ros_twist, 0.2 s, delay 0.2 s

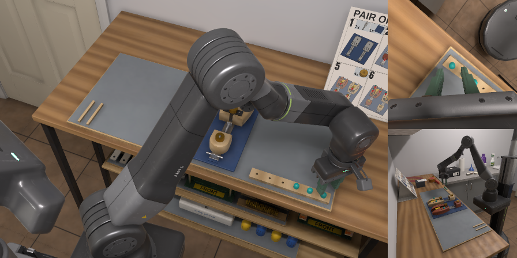R 346 -451 72, 0 0 -100, -63 78 0, 33. Base. Camera -282 -285 993, 60 18 -78, 28 -96 0

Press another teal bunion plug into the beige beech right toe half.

twist: {linear: {x: 0.000, y: 0.000, z: 0.000}, angular: {x: 0.00, y: 0.00, z: 0.00}}
gripper: {position: 0.033}
cmd_vel: {linear: {x: 0.000, y: 0.000}, angular: {z: 0.00}}
